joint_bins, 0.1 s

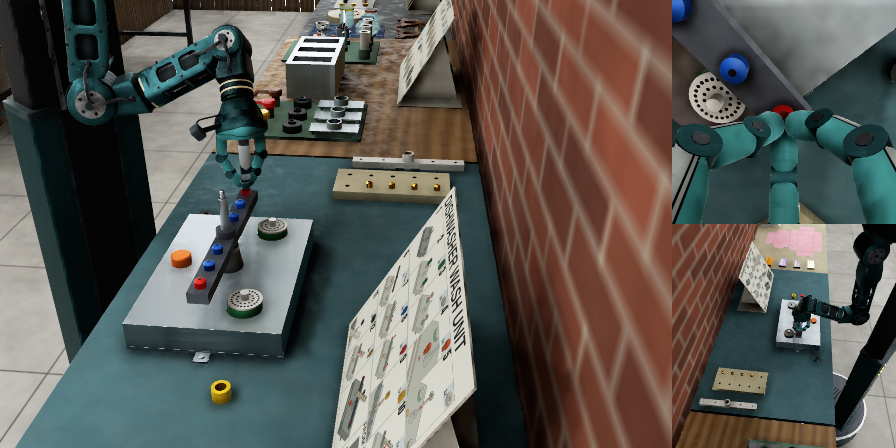R joints -51 -14 129 -41 -105 -111, 269 120 944, 0 0 -100, -84 55 0, 3, tips 0 -9 153, 9 5 153, -8 5 153. Torso joints 799. Base. Camera 1200 -617 1504, -60 64 -49, 73 68 0

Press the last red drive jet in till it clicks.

128 128 127 128 129 129 0 128 128 128 127 127 127 129 127 127 128 128 128 128
